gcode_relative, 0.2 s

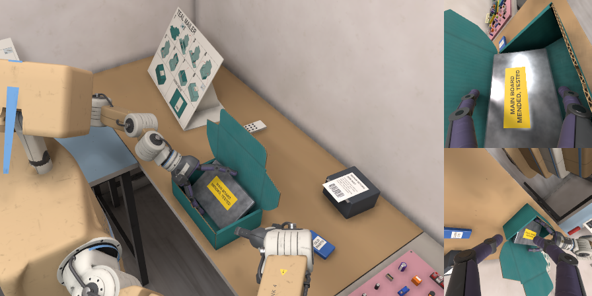R 395 -238 167, 17 62 -77, -67 64 37, 52, tips 0 -35 146, 0 34 147. L 448 1 71, 55 -62 -56, -71 1 -70, 126, tips 0 78 144, 0 -76 145. Base. Camera -22 -673 1019, 42 59 -68, 83 -56 3

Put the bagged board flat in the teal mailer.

T2 G91 G1 X0.4 Y-0.1 Z0.6
T2 M100 (thumb) 0.0 -6.9 2.2
T2 M100 (index) 0.0 4.0 1.0
